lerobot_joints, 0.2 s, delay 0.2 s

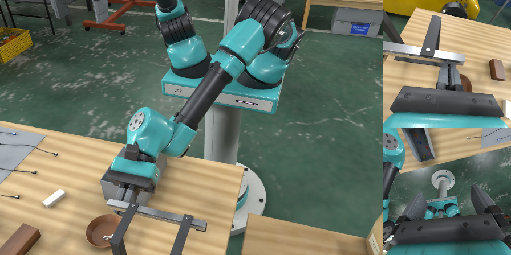R joints -21 26 71 -19 90 22, 621 -209 417, 0 0 -100, 0 -100 0, 94. L joints -14 61 78 -133 33 -53, 896 -6 125, 90 4 -44, 4 -100 0, 3. Camera 1268 272 693, -74 -25 -62, -32 95 -1
{"right_j1.pos": -20.5, "right_j2.pos": 26.0, "right_j3.pos": 71.2, "right_j4.pos": -18.8, "right_j5.pos": 90.1, "right_j6.pos": 21.7, "right_grip.pos": 100, "left_j1.pos": -14.0, "left_j2.pos": 61.1, "left_j3.pos": 78.3, "left_j4.pos": -132.7, "left_j5.pos": 32.9, "left_j6.pos": -53.4, "left_grip.pos": 3}

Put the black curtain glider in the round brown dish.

{"right_j1.pos": -20.5, "right_j2.pos": 26.0, "right_j3.pos": 71.2, "right_j4.pos": -18.7, "right_j5.pos": 90.1, "right_j6.pos": 21.7, "right_grip.pos": 100, "left_j1.pos": -17.5, "left_j2.pos": 63.0, "left_j3.pos": 76.4, "left_j4.pos": -126.5, "left_j5.pos": 34.3, "left_j6.pos": -54.0, "left_grip.pos": 0}
